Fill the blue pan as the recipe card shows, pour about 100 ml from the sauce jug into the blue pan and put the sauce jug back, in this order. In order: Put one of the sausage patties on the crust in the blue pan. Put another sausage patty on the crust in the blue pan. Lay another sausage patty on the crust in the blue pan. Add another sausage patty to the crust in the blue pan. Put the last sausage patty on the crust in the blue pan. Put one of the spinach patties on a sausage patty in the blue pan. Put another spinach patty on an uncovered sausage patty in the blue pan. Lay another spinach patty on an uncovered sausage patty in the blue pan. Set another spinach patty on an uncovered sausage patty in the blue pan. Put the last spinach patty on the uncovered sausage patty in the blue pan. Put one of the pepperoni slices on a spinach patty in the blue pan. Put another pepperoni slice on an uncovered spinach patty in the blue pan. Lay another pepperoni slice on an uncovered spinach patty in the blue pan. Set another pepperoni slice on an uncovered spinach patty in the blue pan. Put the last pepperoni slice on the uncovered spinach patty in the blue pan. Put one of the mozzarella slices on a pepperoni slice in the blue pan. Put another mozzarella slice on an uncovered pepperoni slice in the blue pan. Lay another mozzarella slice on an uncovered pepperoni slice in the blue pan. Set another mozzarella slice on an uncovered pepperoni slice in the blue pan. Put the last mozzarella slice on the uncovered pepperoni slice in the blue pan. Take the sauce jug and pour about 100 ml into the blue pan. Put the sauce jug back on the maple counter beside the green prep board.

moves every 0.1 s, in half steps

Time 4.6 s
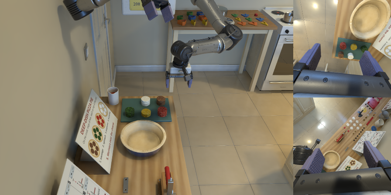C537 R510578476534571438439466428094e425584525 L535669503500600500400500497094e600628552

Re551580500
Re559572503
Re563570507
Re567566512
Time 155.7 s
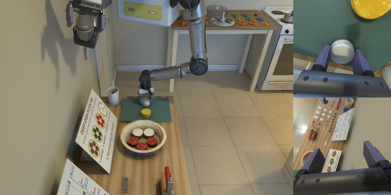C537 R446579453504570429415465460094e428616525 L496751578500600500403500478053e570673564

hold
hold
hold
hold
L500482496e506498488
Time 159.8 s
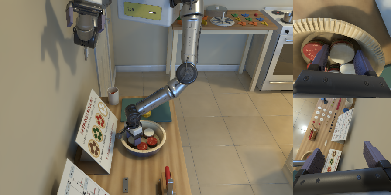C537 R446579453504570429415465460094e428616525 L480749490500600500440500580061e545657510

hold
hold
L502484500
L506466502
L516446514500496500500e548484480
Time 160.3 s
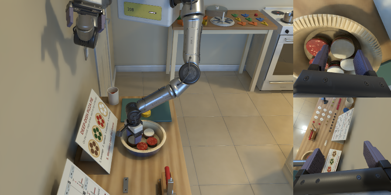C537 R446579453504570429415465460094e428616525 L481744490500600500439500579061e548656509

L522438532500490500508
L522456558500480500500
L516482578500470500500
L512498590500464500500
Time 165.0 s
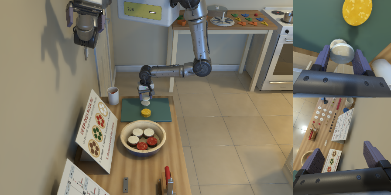C537 R446579454504570429415465460094e428616525 L496738569500600500403500478055e574672557

L496482394500498500500e504492442
L496494392500498500500e498490442
L496500390500496500500e494488442
L496500392e492488444
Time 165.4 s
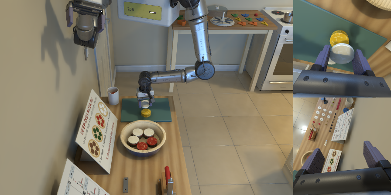C537 R446579453504570429415465460094e428616525 L495736547500600501403500476055e574670544

L496500392498498500500e490488446
L496500392498498500500e488486448
L496500390500496500500e486486450
L496500390e482486450
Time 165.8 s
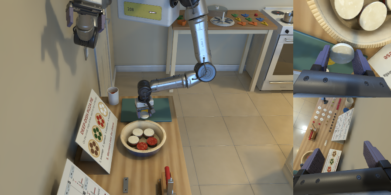C537 R446579453504570429415465460094e428616525 L494736523500600500404500474055e572667533

L496500392500498500500e480484452
L496500394500498500500e476484454
L494500392500496500500e472484454
L496500394e470482454
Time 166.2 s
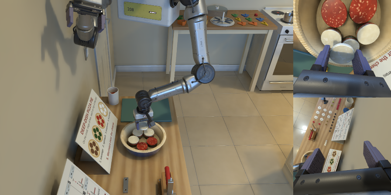C537 R446579454504570429415465460094e428616525 L493737500500600501404500472055e566664523

L496502402498498500500
L496504416498498500500
L496508440
L500510462
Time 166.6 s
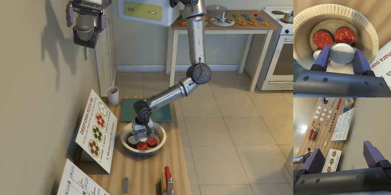C537 R446579453504570429415465460094e428616525 L492737482500600500404500470055e560661516

L500508484
hold
hold
hold
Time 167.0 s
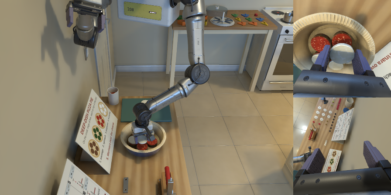C537 R446579453504570429415465460094e428616525 L492738480500600500404500471055e558660515

L502518500
L502534500
L500542502
L500540500
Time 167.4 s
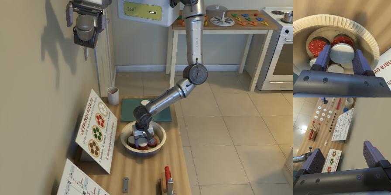C537 R446579454504570429415465460094e428616525 L492744480500600500404500471055e555661517

L500532500
L500520500500498500506
hold
L500502500500500500500
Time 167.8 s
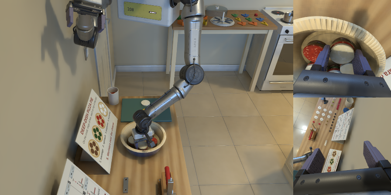C537 R446579454504570429415465460094e428616525 L492749480500600500405500470055e552662518

hold
hold
hold
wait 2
L500482502
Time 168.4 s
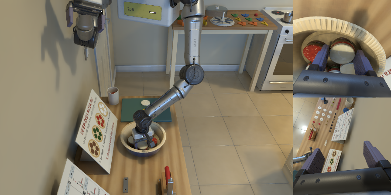C537 R446579453504570429415465460094e428616525 L492749480500600500405500470061e552662518

L500464506
L504446526e546494498
L504440552502500500508e556496506
L504458580502502500500e552506522
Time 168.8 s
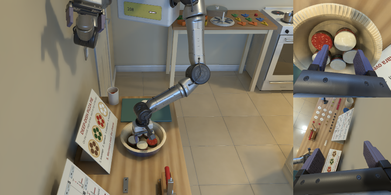C537 R446579453504570429415465460094e428616525 L493739486500600500405500470061e561661518

L502482598e542514536
L502496610500504500500
L504500610
L504502610500502500500
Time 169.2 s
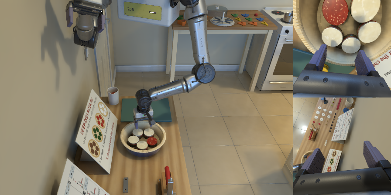C537 R446579453504570429415465460094e428616525 L493736507500600500404500472069e569665526

L504502610500504500500
L504500608e518514544
L504500608e514512544
L504500608502502500500e512512548
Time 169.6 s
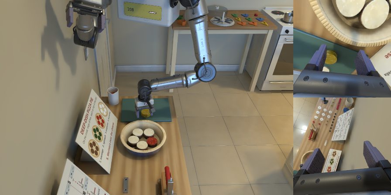C537 R446579453504570429415465460094e428616525 L494736530500600500403500474069e573668537

L502500610502504500500e508514552
L504500608500504500500e506512554
L504502608500504500500e504512556
L504508608e500510556
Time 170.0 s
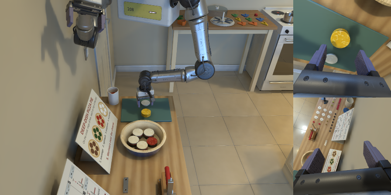C537 R446579453504570429415466460094e428616525 L495736554500600500403500477069e575671548

L504514604500502500500e498510556
L504526590e494508552
L502536576e490508546
L502532552
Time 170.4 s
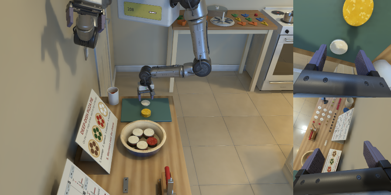C537 R446579454504570429415465460094e428616525 L496742574500600500403500477069e573672559

L502522532
L502510514
hold
L500500500
hold
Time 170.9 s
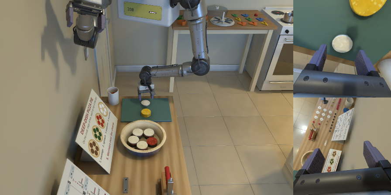C537 R446579453504570429415465460094e428616525 L496744578500600500403500477069e573673562

L500502500500502500497
L498516500500502500496
L498530498500500500500
L498540498
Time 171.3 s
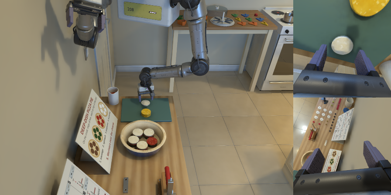C537 R446579454504570429415465460094e428616525 L496748578500600500402500478065e571673563

L500540498500500500497
L500532500
L500520500500500500497
hold
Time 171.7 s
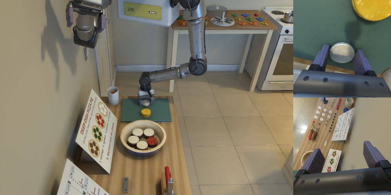C537 R446579453504570429415465460094e428616525 L496755578500600500402500478059e569674564

L500502500500500500497
hold
hold
L500500500500500500497
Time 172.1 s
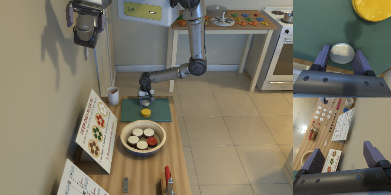C537 R446579453504570429415465460094e428616525 L496755578500600500402500478056e569674564

hold
L500500500500500500496
L500500500500500500509
L500500500500500500497
L500500500500500500496
L500500500500500500509
hold
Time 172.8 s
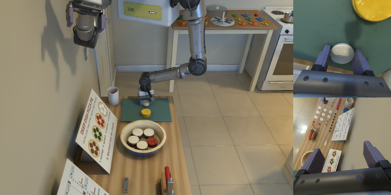C537 R446579453504570429415465460094e428616525 L496755578500600500402500478053e569674564

hold
hold
L500500500500500500497
L500500500500500500509
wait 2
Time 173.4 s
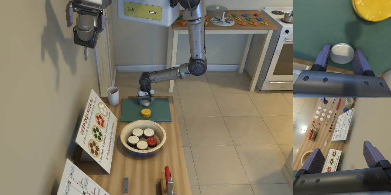C537 R446579453504570429415465460094e428616525 L496755578500600500402500478054e569674564

L500482500500500500509e508498492
L500460498e516496488
L502436482e526492480
L506420460500502500500e532490470
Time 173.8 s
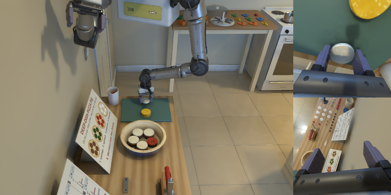C537 R446579454504570429415465460094e428616525 L496747577500600500402500478054e572673561

L508430430500508500500e530488450
L510456408500514500500e522486434
L510480392500518500500e516482424
L512494386500520500500e512480422
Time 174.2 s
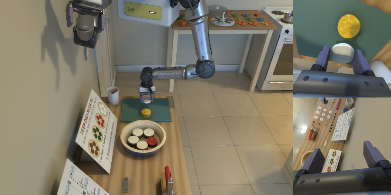C537 R446579453504570429415465460094e428616525 L498736559500600500401500487054e577670548

L512500386500522500500e508478424
L512500386500522500500e506476426
L512500386500524500500e504472430
L512500386500524500500e502472434
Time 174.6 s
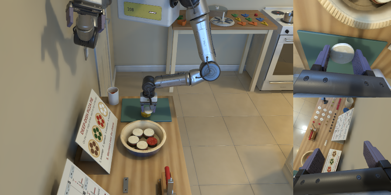C537 R446579453504570429415465460094e428616525 L501736534500600500400500504054e578665532

L512500388500522500500e500472438
L512500388500522500500e498472440
L512500388500522500500e494470444
L510500388498522500500e490470448
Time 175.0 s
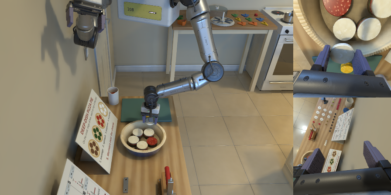C537 R446579453504570429415465460094e428616525 L503736510500600501402500520054e578659520

L510502396498520500500
L508504410500518500500
L508508436500514500500
L504510460500508500500
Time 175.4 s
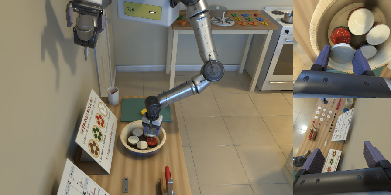C537 R446579453504570429415465460094e428616525 L505737491500600500406500533054e575654512

L502508484
hold
hold
hold
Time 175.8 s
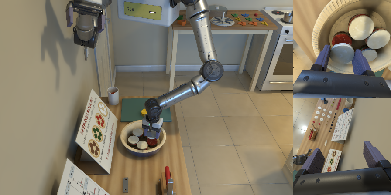C537 R446579453504570429415465460094e428616525 L505738489500600500406500534054e574654511

L500518500
L500534500
L500542502
L500540500
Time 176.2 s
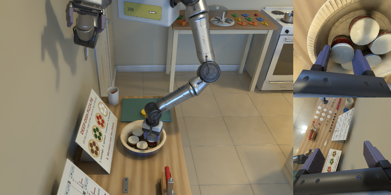C537 R446579453504570429415465460094e428616525 L505745489500600500406500534054e571656513

L500532500
L500520500500500500510
L500508500500500500506
L500502500
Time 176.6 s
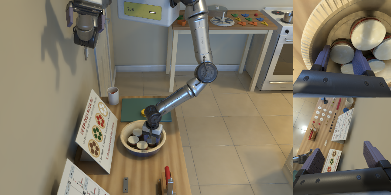C537 R446579453504570429415465460094e428616525 L505749489500600501406500534054e568658514

hold
hold
hold
hold
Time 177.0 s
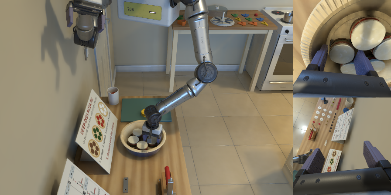C537 R446579453504570429415465460094e428616525 L505749489500600500406500534064e568658514

hold
hold
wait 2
L498484500
L496464502
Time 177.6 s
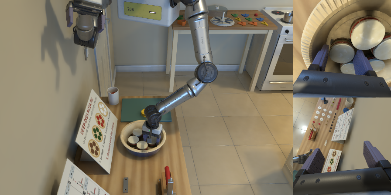C537 R446579454504570429415465460094e428616525 L505748489500600501406500534060e569657514

L484444514
L472436526e514486484
L476456520500498500500e504478472
L492484506e496472462
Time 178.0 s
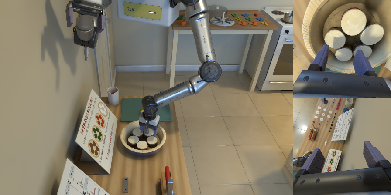C537 R446579454504570429415465460094e428616525 L500737493500600500406500534060e572654510

L500498500e492468458
Le488466458
Le486466460
L500500500e484466462
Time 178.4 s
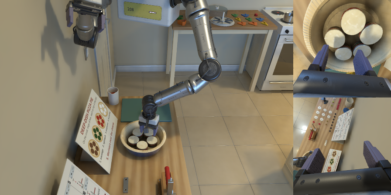C537 R446579453504570429415465460094e428616525 L500736493500600500406500533060e569647501

Le480466462
L496498504500500500531e478468466
L480492532502498500500e478486482
L460484568504494500500e474508500
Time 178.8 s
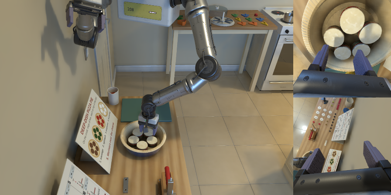C537 R446579453504570429415465460094e428616525 L499736495500600500406500533062e565641495

L446482590504490500500e470522514
L444484592504488500500e464528520
L446486592504490498500e460530522
L446484592504490498500e458530524
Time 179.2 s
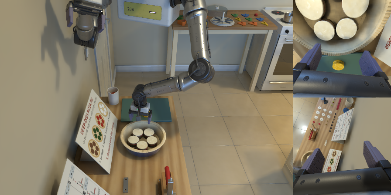C537 R446579453504570429415465460094e428616525 L488732514500600503403500525091e558647499

L446484592504490500500e456530526
L446484590504490500500
L446484592504490500500
L446484592504488500500
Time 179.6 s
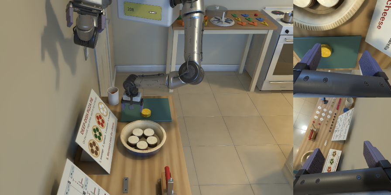C537 R446579453504570429415465460094e428616525 L476729534500600506402499518091e548653505

L448486590504490500500e446528540
L446484590504490500500e442524540
L444484590504490500500e442524546
L446484592504490500500e442524552
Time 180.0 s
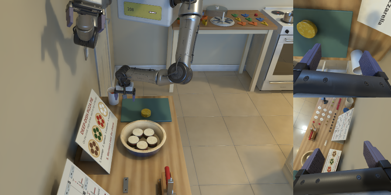C537 R446579453504570429415465460094e428616525 L465725554500600509401499510091e536659515

L446484592504490500500e442522556
L446484590504490500500e442520560
L448484590504490498500e442516562
L448484590504490500500e442512564
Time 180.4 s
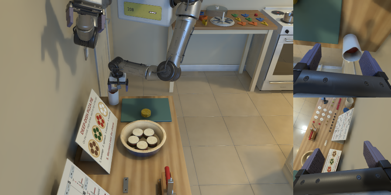C537 R446579453504570429415465460094e428616525 L453722573500599512400500502091e523663527

L450486584504490500500e448508562
L458488572504490500500e456504556
L468490552504492500500e466498538
L480494534502494500500e474494518
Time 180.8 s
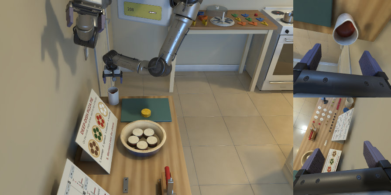C537 R446579454504570429415465460094e428616525 L444719589499599515400500495091e514664539

L490496516
hold
hold
hold
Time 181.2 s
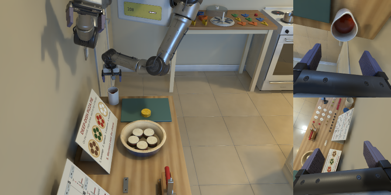C537 R446579453504570429415465460094e428616525 L443719591499599515400500494091e512664540

Le494494490
Le482484474
Le472474464
Le468468464
